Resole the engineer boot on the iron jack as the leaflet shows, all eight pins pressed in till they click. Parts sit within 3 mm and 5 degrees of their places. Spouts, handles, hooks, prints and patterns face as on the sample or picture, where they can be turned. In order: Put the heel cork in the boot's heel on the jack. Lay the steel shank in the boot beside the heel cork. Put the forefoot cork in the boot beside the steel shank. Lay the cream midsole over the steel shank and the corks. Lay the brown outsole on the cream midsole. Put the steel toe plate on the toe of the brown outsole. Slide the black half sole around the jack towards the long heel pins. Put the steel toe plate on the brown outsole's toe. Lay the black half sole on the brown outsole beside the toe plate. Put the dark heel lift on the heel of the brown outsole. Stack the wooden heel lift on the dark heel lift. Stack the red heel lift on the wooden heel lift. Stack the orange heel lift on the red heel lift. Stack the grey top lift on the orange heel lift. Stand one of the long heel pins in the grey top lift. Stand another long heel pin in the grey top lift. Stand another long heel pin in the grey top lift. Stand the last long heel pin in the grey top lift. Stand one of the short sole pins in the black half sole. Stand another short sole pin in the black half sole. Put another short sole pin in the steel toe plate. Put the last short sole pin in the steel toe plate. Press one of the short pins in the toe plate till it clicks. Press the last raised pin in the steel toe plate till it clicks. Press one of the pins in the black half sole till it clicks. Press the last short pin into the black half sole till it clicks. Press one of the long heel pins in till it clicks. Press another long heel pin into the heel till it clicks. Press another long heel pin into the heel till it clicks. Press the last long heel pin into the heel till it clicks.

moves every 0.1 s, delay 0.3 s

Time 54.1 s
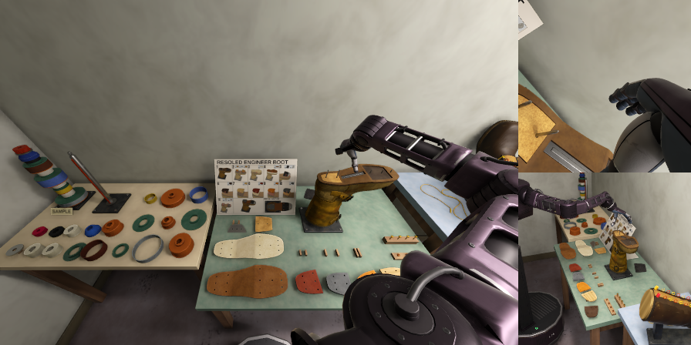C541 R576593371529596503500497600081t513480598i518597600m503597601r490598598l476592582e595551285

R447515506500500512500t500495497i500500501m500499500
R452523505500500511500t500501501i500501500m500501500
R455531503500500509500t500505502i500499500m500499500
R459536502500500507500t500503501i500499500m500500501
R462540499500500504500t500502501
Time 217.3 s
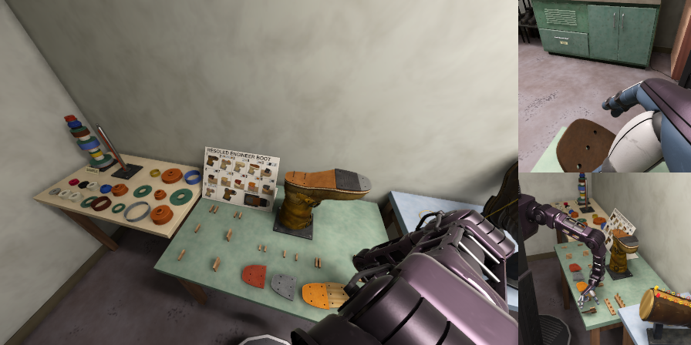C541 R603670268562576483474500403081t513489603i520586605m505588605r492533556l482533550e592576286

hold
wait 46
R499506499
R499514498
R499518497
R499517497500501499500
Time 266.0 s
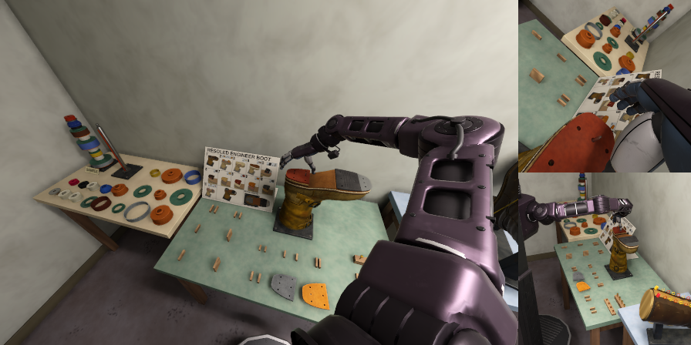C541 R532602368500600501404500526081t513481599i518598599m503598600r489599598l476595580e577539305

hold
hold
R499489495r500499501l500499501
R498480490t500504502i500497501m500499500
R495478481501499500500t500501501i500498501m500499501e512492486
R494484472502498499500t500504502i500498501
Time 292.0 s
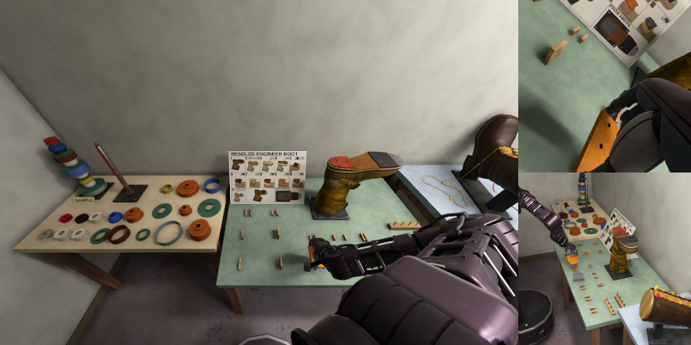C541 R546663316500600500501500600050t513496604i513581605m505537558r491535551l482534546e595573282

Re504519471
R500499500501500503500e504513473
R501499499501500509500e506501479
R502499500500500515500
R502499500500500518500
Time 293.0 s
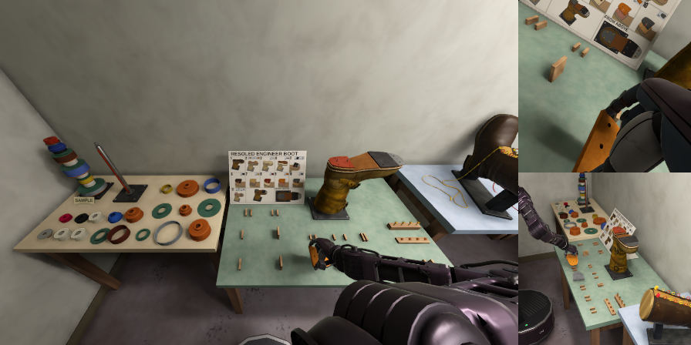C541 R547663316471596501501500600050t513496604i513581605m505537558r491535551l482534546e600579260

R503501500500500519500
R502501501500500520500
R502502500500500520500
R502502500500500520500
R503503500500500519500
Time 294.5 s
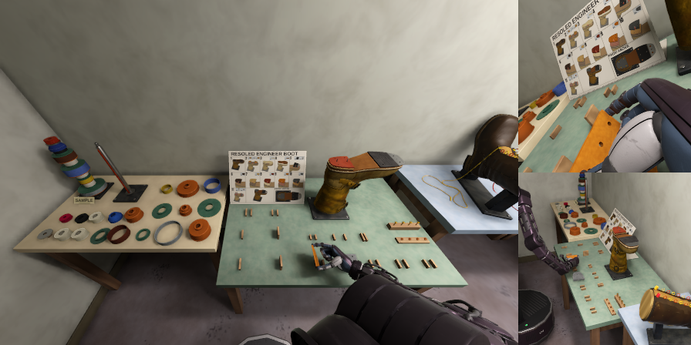C541 R551665317402521502502500600050t516496604i513581606m505537558r491535551l482534546e587604253

hold
hold
R497498499
R493494500
R489494500
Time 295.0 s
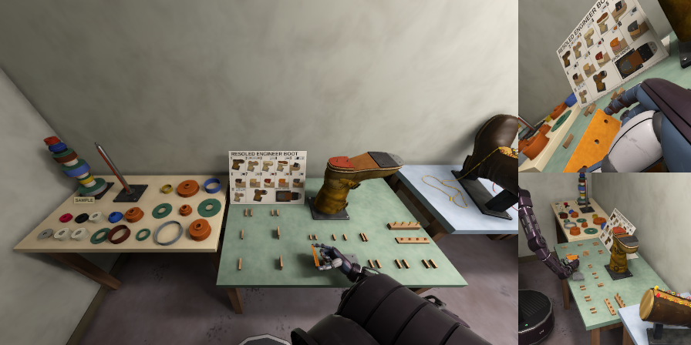C541 R551666317400508502502499600050t517496605i514580606m505537558r491535551l482534546e580612258

R486497500
R486501500t501506500i501495500
R488505500
R495507500500499500500t502503500i500498500l501500500
R503507500t501503500i500498500
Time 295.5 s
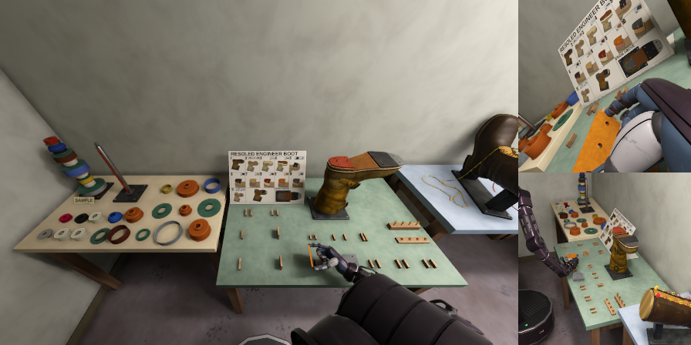C541 R547665317400509502502500600048t511497605i512579606m505537558r491535551l482534546e582610255

R507504500500500500500t501500500i500501500m500500505r500499505l501499504
Rt500503500i500498500m500500503r500499503l500499503
R501500500t500499500i500502500m500500504r500499504l500500503
Rt500503500i500498500m500500501r500500501
Rt500499500i500502500m500500501r500500501l500500501
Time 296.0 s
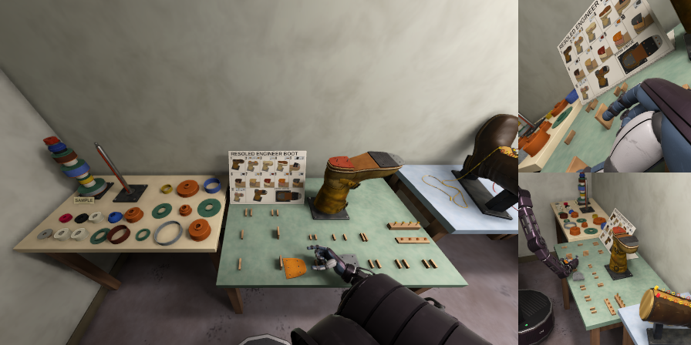C541 R547668316400508502502500600039t513503605i513574606m505536560r492534553l482533548e579612257

Rt500503500i500498500m500500499r500500499l500500499
R499499500500500499500
R497498500500500495500t500497500i500503500l500500499
R495498500500500490500t500488500i500511499m500500501r500500501l500500501
R493497500500500485500t500484499i500515498
R492496500500500482500
R491495500500500481500
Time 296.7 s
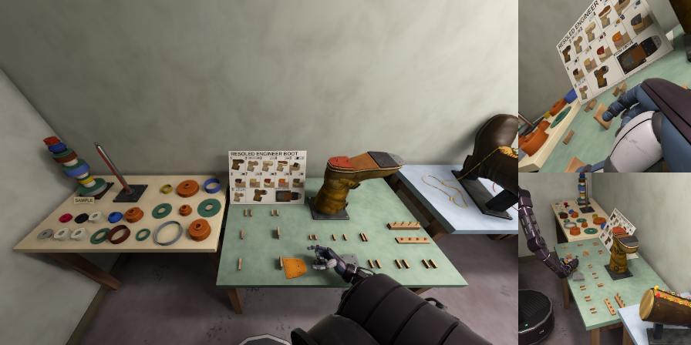C541 R547668317401511502502500600037t513506605i513574606m505536561r492534554l482533549e580611256

R491496500500500480500
R491497499500500480500
R491497499500500480500
R491497500500499480500
R491498500500499480500
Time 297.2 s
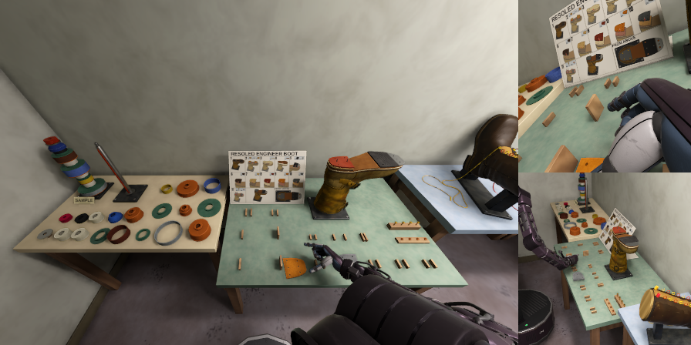C541 R543667317409541502501499600060t513490603i513589604m505536562r492534555l482533550e590601251

R491499500500499480500
R491500499501500480500
R491500499501499480500
R490500499501499480500
R491501499501499480500
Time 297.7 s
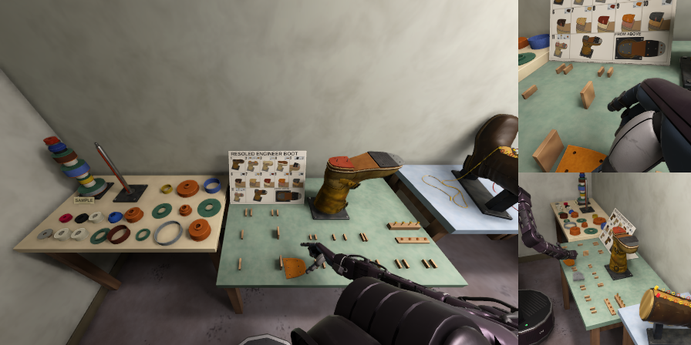C541 R539667316429570501500499600060t513490603i513589604m505536562r492534555l482533550e595593250

R491502499501499480500
R491502499501499480500e497500520
R490502499500499480500e495503521
R490503499501499480500e492509518
R491504499501499480500e489514513
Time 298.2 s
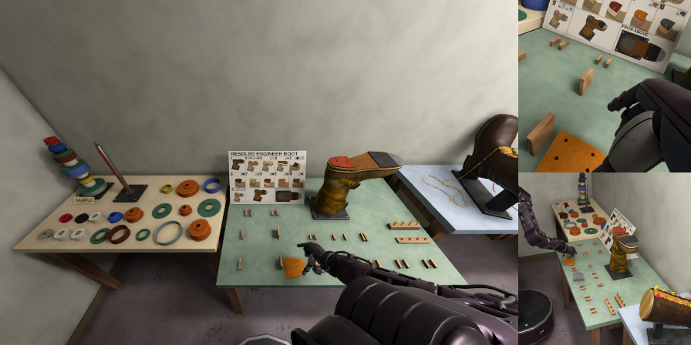C541 R536668316458591501498498600060t513490603i513589604m505536562r492534555l482533550e596591255

R491503498501499480500
R491503498501498480500
R491504498501498480500
R491505499501499480500
R490506498501499480500
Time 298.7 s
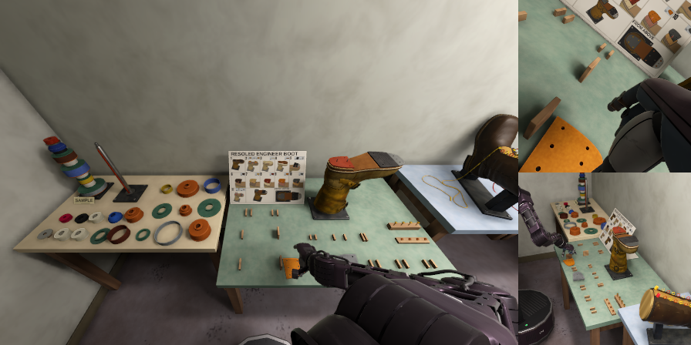C541 R533670315492600502495497600060t513490603i513589604m505536562r492534555l482533550e591597263

R490507499501499481500e473529497
R490508499501498482500e465538474
R493511498501499483500e458540456
R496514497501500487500e463530461
R498514498500500492500e475517477
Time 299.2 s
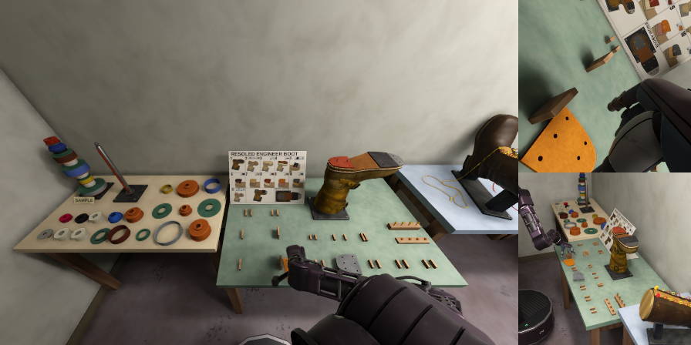C541 R529673314528596504492498600060t513490603i513589604m505536562r492534555l482533550e579610264

R499509500
hold
hold
hold
R499508500501500500500e494503494
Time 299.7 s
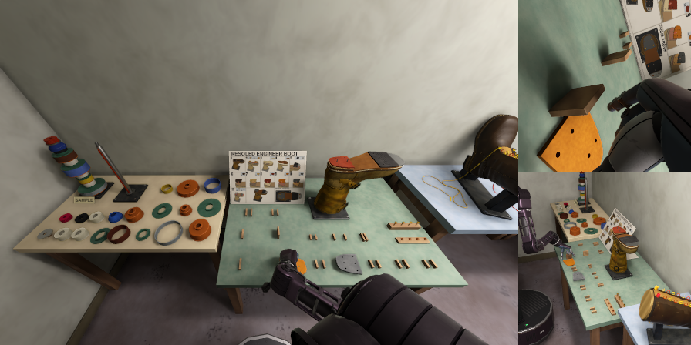C541 R528678314545589505490500600060t513490603i513589604m505537562r492534555l482533550e564623250

R500517501e488506489
R500518500e487506489
R499513500e490505492
R499507499
hold
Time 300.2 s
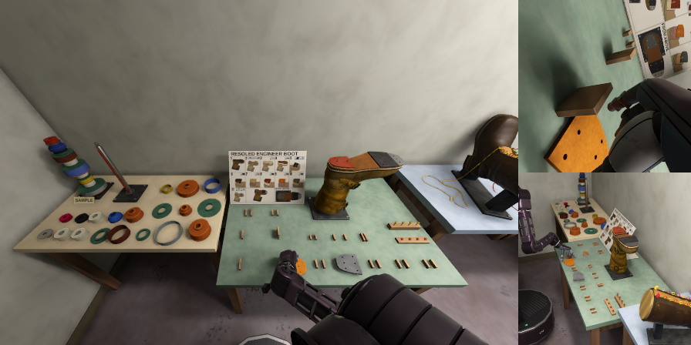C541 R528682314545589505490499600060t513490603i513589604m505537562r492534555l482533550e562625248

hold
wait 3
R499501501
hold
hold
hold
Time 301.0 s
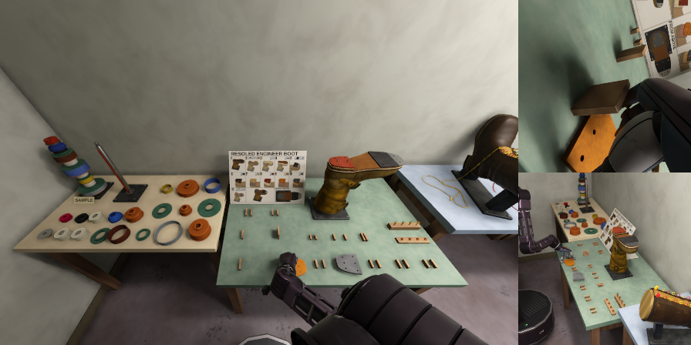C541 R528685314545589505490499600060t513490603i513589604m505537562r492534555l482533550e559626245

Rt501516502i500489501
R500501500
Ri500487501
Rt502505501i500495501
R500501500t503509502i501491502m500500498r500500498l501500498
Rt503511502i501490502m500500497
Rr500500497
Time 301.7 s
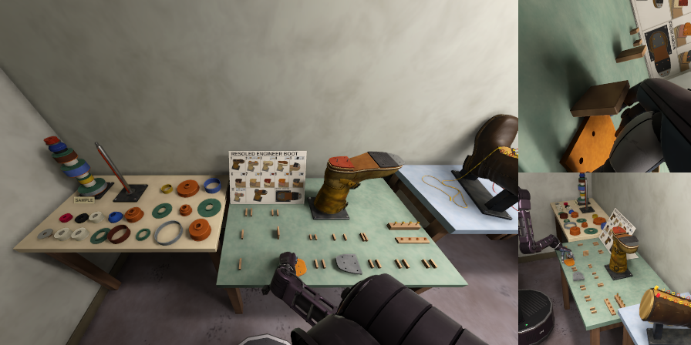C541 R528685315545589505490499600049t510497604i512581605m505537562r492534555l482533550e559626246

Rt502511501m500500497l501500498
Rm500500497r500500498
hold
Rm500500497r500500498l500500498
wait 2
R500499500m500500498r500500498l500501498
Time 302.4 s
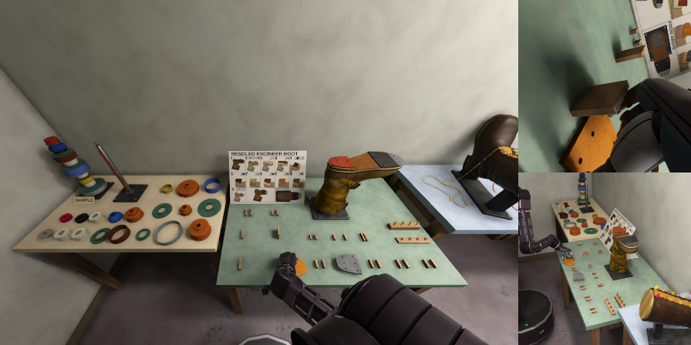C541 R528685315545589505490499600048t510498604i512580605m505537556r492534551l483533546e559626246

R500497500e496501494
R501490501500501502500e497500490
R502484500500501505500i500490501m500501499r500501499l500501499e504497491
R506482501499502511500e515493494
R509483502499502515500
R511485502499502518500
R511487502499502519500t499510501r500501499
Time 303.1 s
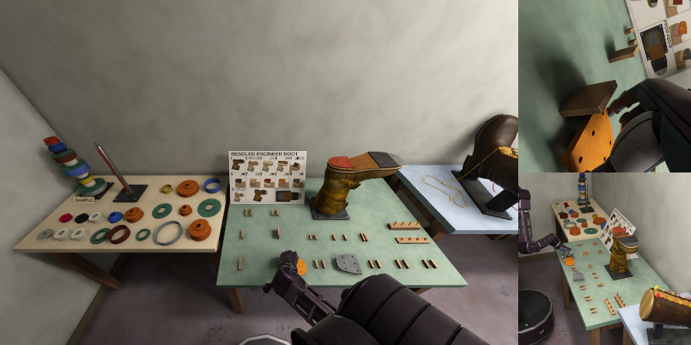C541 R529681315542591505491499600048t512498605i513580606m505537553r492534549l482534543e559626243

R511489502499503520500
R511490502499503520500
R511490502499502520500
R511491502500502519500
R512492501500502519500
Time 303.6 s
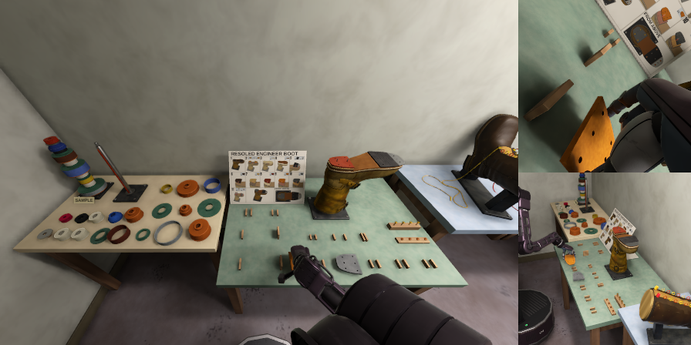C541 R533674315512599502496499600048t511498605i512580605m505538553r492535548l482535543e572618240

R512493500499502520500
R512493501499501520500
R512495501499501520500
R513496501500501519500
R513496501500501520500
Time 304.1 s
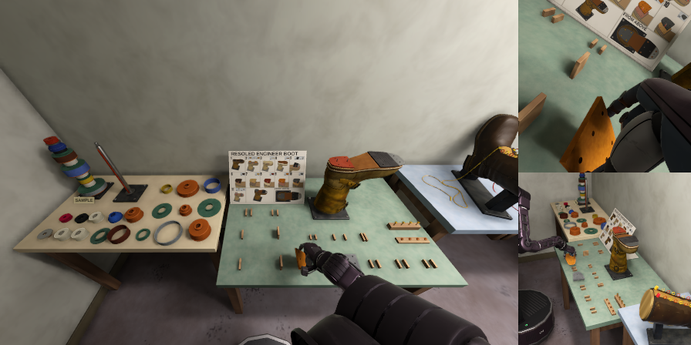C541 R538670316476597501500499600048t511498604i512580605m505538553r492535547l482535543e584607238

R513497500500501520500
R514498500500500520500
R514498501500500519500e510469546
R514498502500500519500
R514498501500500520500
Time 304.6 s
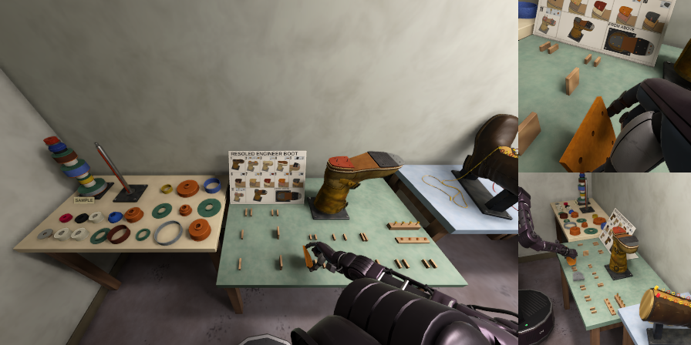C541 R544667316443582501502500600048t511498604i512580605m505538553r492535547l482535543e596591248

R515498500500500520500
R516500500500500520500
R517501500501500520500
R518503500500500519500
R519504500500500518500
